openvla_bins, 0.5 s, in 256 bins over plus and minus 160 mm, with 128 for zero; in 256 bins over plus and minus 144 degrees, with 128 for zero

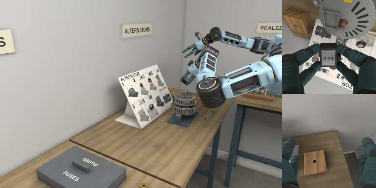R 348 -293 1494, -57 40 72, 69 -25 68, 112, tips 19 -66 131, 19 66 131, -19 66 131, -19 -66 131. L 257 -82 1191, -35 52 78, -54 58 -62, 25, tips 19 19 130, 19 -22 130, -19 -21 131, -19 20 131. Base. Camera 565, 0 -94 -34

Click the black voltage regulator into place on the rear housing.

128 128 129 128 128 128 255 128 128 128 128 128 128 128 128 128 128 128 128 137 142 145 104 136 117 22 128 129 129 128 128 128 128 128 127 128 128 128 128 128 128
